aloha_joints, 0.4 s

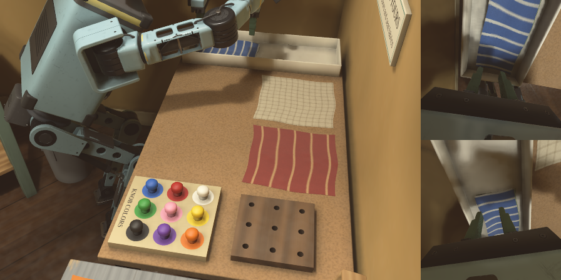R joints 136 13 -87 66 97 -100 82, 617 -74 904, -1 -1 -100, -48 -88 1, 36. L joints 138 18 -85 104 104 -95 58, 447 20 904, -1 -2 -100, -49 -87 2, 36. Torso joints 266. Base. Camera -1 -1460 1730, 23 70 -67, 95 -32 -1
[2.408, 0.317, -1.480, 1.820, 1.815, -1.651, 1.016, 0.33, 2.367, 0.227, -1.515, 1.145, 1.687, -1.737, 1.428, 0.32, 0.266, 0.000, 0.000, 0.000]

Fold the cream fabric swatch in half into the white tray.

[2.417, 0.300, -1.477, 1.810, 1.820, -1.661, 1.025, 0.33, 2.369, 0.251, -1.505, 1.174, 1.690, -1.733, 1.435, 0.32, 0.266, 0.000, 0.000, 0.000]
